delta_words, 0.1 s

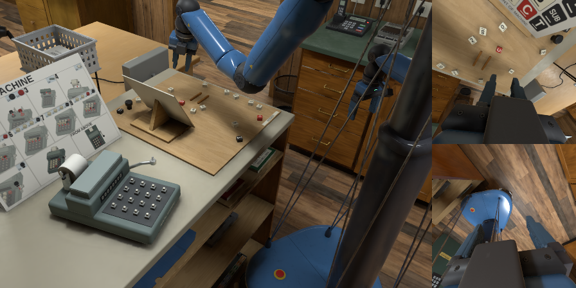R 551 761 1170, 0 100 0, 88 0 47, 94. L -108 635 1259, -13 97 19, -97 -16 16, 34. Base. Camera 1636, 2 62 79, 100 -3 0

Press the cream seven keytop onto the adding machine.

R right 0 L right 30 down 33 away 45 tipnear 1 ccw 1 tipright 3 B500500500
